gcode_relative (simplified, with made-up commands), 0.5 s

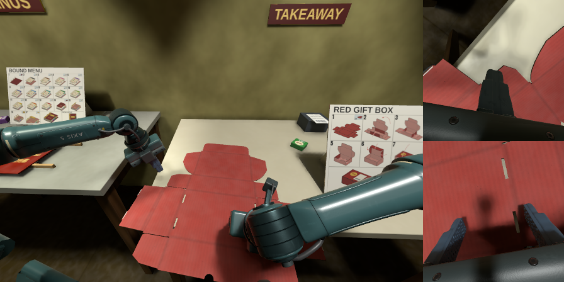R 351 -7 35, 48 10 -87, 14 -99 -3, 80. L 453 325 59, 21 -18 -96, 69 -66 28, 0. Base. Head 17 34. Camera 114 25 451, 79 24 -56, 29 -96 0

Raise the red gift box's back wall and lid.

T1 G91 G1 X-70.8 Y63.3 Z-4.9 A-2.7 B6.5 C-0.4 S110.0
T2 G91 G1 X14.7 Y1.7 Z6.2 A-13.5 B9.9 C9.6 S0.0
